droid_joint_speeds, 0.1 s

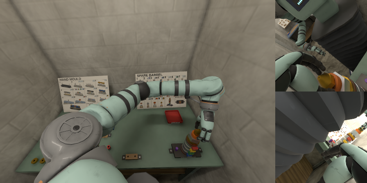R joints -48 20 -5 132 89 -59 -66, 155 -176 12, 24 27 -93, 51 78 36, 81, tips 13 -10 103, 18 89 104, 3 90 105. L joints 74 32 -56 82 151 -117 -42, 416 33 222, -1 1 -100, 83 55 0, 40, tips 13 -13 105, 20 -65 105, 6 -66 105. Torso joints 297. Base. Head 45 36. Camera 92 60 638, 53 57 -63, 70 -71 -5

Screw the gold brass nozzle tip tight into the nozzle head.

[0.00, 0.01, 0.01, -0.01, 0.02, 0.00, -0.01, 0.00, 0.000, 0.000, 0.000, 0.000, 0.000, 0.000, 0.000, 0.000, 0.000, -0.43, 0.51, 0.24, 0.98, -1.40, 1.55, 1.49, 0.51, 0.000, 0.000, 0.000, 0.000, 0.000, 0.000, 0.000, 0.000, 0.000, 0.001, 0.000, 0.000, 0.00, 0.00, 0.00]
